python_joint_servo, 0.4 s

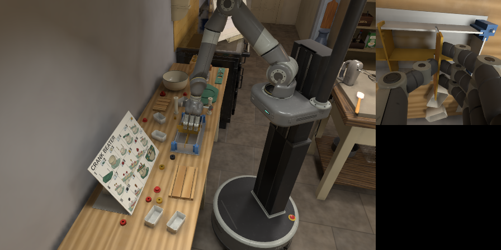R joints 51 43 17 128 -32 9 -73, 426 -208 109, 14 7 -99, 46 88 12, 0, tips 0 -11 175, 30 10 178, 0 9 178, -30 9 178. Torso joints 931. Base. Camera 847 910 1036, -27 -75 -61, -94 33 1
arm.servo_j([0.892, 0.750, 0.304, 2.233, -0.566, 0.149, -1.267])
arm.gripper.move(0.000)
arm.move_thumb(0.000, -0.011, 0.175)
arm.move_index(0.030, 0.010, 0.178)
arm.move_middle(0.000, 0.009, 0.178)
arm.move_ring(-0.030, 0.009, 0.178)
torso.move(0.931)
base.move(0.000, 0.000, 0.000)

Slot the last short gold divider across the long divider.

arm.servo_j([0.861, 0.789, 0.268, 2.218, -0.565, 0.109, -1.248])
arm.move_thumb(0.000, 0.009, 0.164)
arm.move_index(0.030, -0.001, 0.173)
arm.move_middle(0.000, -0.001, 0.173)
arm.move_ring(-0.030, -0.004, 0.172)
